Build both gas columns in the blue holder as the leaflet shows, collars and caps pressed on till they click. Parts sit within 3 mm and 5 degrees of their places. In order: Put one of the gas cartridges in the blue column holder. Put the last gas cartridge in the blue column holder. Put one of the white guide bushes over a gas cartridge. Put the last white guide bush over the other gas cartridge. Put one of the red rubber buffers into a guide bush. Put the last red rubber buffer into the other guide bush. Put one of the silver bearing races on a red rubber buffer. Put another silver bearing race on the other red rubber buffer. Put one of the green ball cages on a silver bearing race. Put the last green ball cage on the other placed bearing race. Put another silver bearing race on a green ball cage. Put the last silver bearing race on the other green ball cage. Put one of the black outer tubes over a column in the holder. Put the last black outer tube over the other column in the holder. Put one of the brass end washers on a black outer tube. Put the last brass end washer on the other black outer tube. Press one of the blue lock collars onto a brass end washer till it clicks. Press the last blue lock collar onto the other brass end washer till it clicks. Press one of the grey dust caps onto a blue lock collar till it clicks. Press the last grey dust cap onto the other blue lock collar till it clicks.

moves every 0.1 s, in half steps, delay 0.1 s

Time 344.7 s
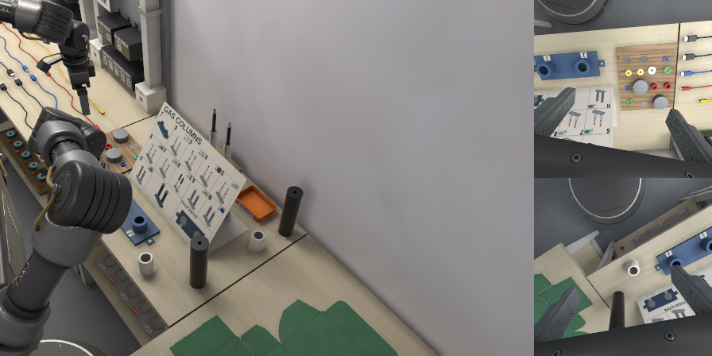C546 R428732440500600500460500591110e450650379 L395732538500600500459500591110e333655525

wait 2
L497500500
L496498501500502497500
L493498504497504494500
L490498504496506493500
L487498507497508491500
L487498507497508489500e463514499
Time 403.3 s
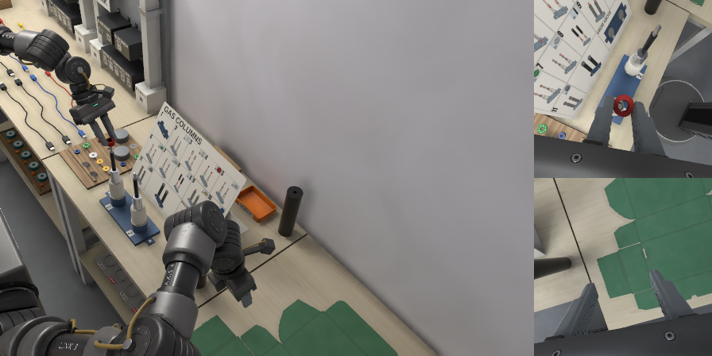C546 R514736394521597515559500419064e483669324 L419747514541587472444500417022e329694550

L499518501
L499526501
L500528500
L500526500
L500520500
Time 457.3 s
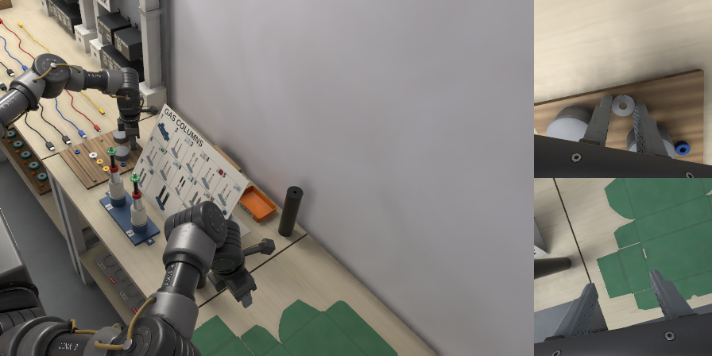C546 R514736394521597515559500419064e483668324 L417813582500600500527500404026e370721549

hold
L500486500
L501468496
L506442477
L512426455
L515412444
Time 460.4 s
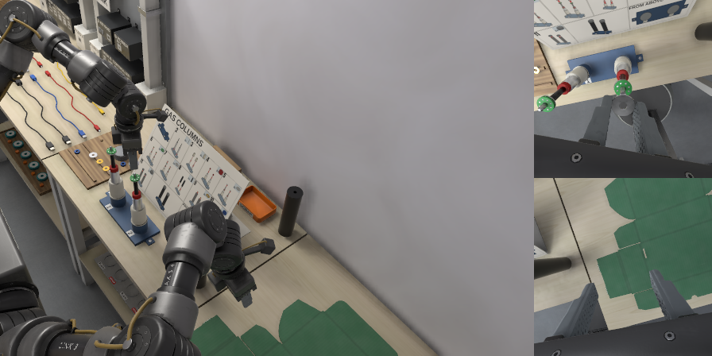C546 R514736394521597515559500419064e483669324 L440742490500600500527500404027e382660513

L499538501
L499538501
L497534500
L500528500
L500524500
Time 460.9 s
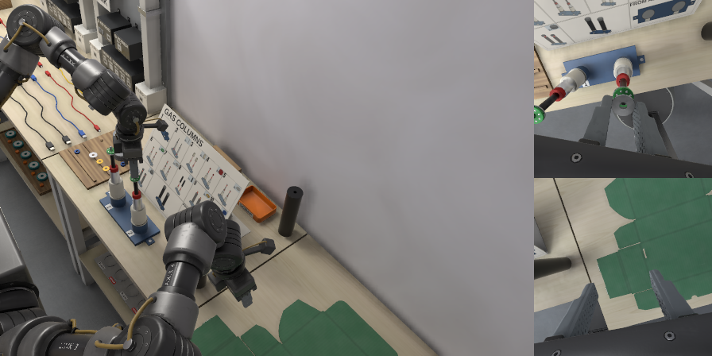C546 R514736394521597515559500419064e483669324 L440750490500600500527500404027e384665516

L500522500
L500514500
hold
hold
L500500500500500500513
hold
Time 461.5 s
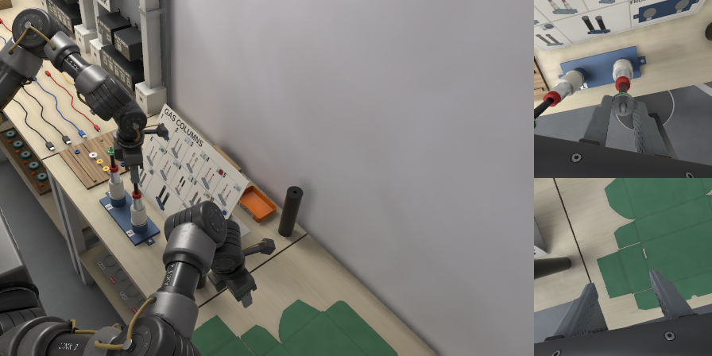C546 R514736394521597515559500419064e483669324 L440755490500600500527500404027e386667518

hold
hold
hold
L497500500
L499496501
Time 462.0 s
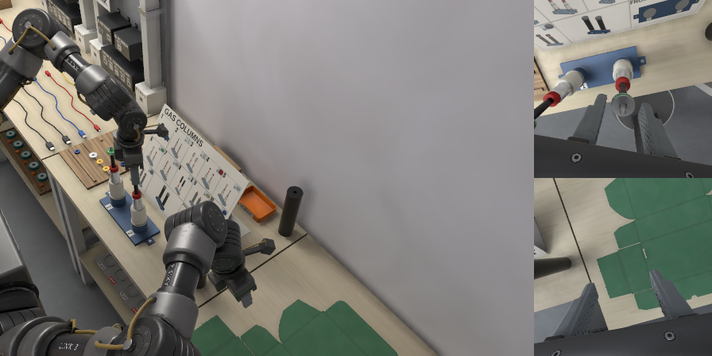C546 R514736394521597515559500419064e483669324 L440755490500600500527500404040e386667518

L499476504
L500456514500504500500
L496454548500512500500
L493466588500522500500e460482511
L486482612500530500500
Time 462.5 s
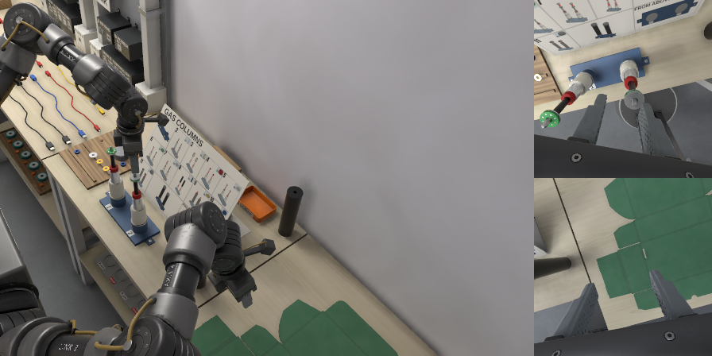C546 R514736394521597515559500419064e483669324 L439747496500600500521500402040e382664517

L477494614500532500500
L463518605500534500500
L449540591503534500500
L439560575503532500500
L435570565500530500500e448550561
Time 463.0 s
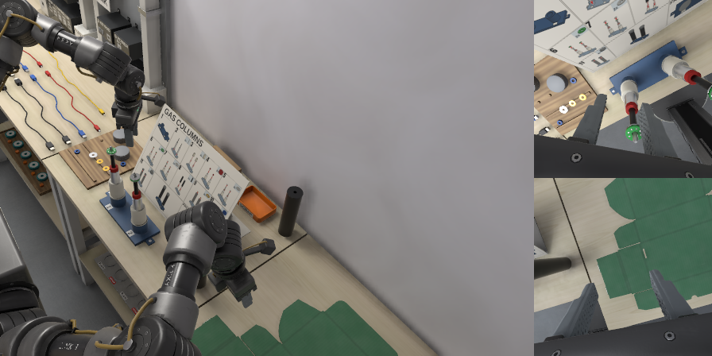C546 R514736394521597515559500419064e483669324 L431751523500600500492500400040e371665526

L434576561500530500500
L433578560500530500500
L431576558500530500500e444558551
L433574557500528500500e440570553
L431576558500528500500e443568544
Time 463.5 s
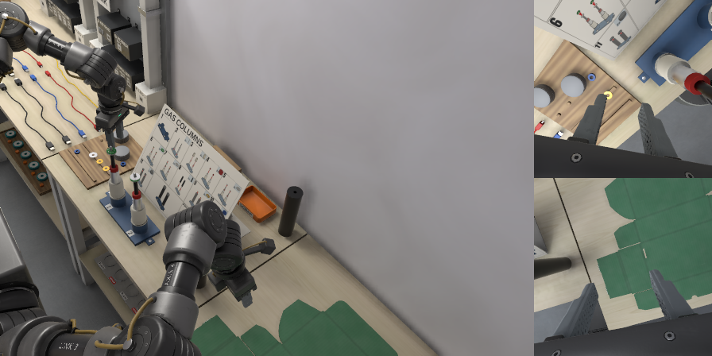C546 R514736394521597515559500419064e483669324 L414771539500600499465500406040e357679541

L433576560500530500500e443564536
L433576560503530500500e442564532
L434574558503528500500e439570529
L434572558500528500500e443566522
L437570556500528500500e446564516
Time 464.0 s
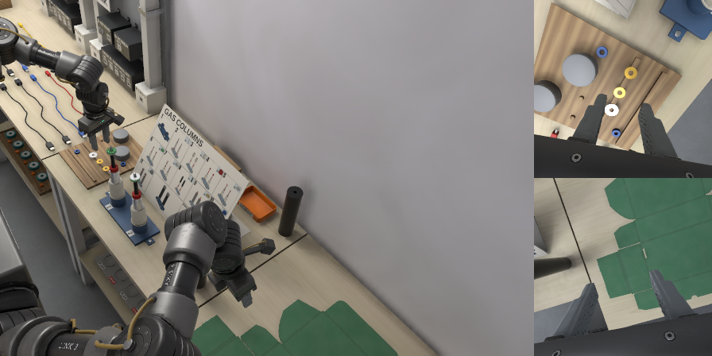C546 R514736394521597515559500419064e483668324 L396790555500600500442500418040e341697551

L448558544500524500500e457552511
L461542532501516501500
L481520518503508500500
hold
L500500500
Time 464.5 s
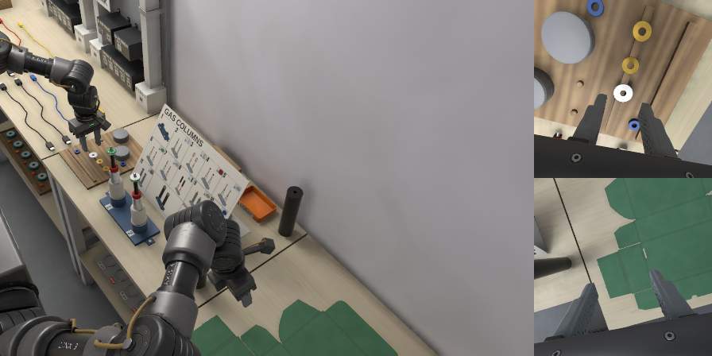C546 R514736394521597515559500419064e483669324 L386802564500600500431500428040e332708554

L500500500500500500500
L500500500
L500504500
L501522499
L501542499e503532506
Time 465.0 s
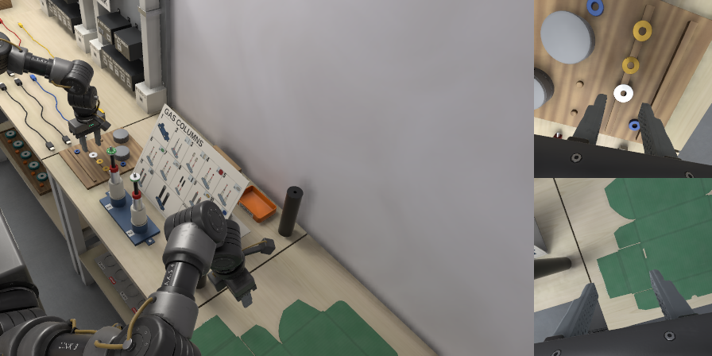C546 R514736394521597515559500419064e483669324 L386803564500600500430500428040e332708554

L499546499e503538506
L499538501
L500520500
hold
hold
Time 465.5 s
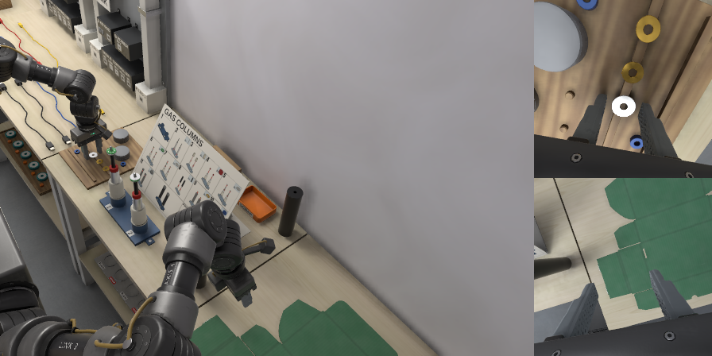C546 R514736394521597515559500419064e483669324 L386812564500600500430500428040e333715555

hold
L500500500500500500460
hold
hold
hold
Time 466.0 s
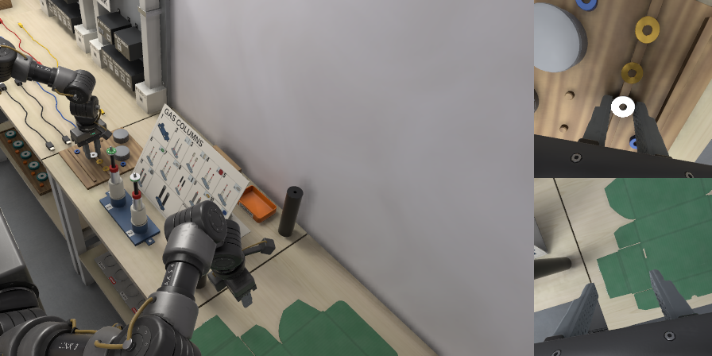C546 R514736394521597515559500419064e483669324 L386811564500600500430500428027e333715555

hold
hold
L503476497500498500500
L509452489500492500500
L520428469500480500500
L529418452500470500500
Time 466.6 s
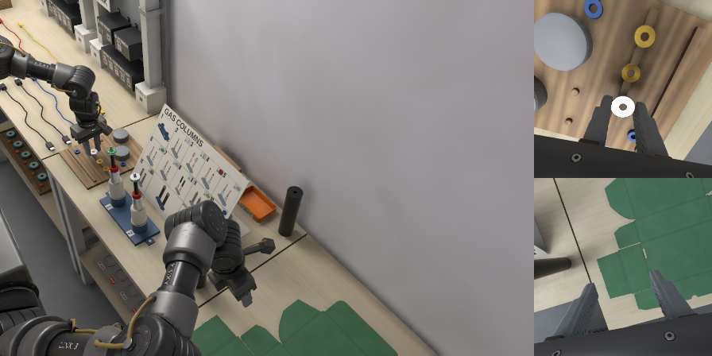C546 R514736394521597515559500419064e483669324 L388805562500600500434500425027e332712554

L538410444500464500500e523448492
L538412441499464501500e531432486
L539410440499462501500e533426482
L539408440499462501500e533422476
L538408441499462501500e534422472
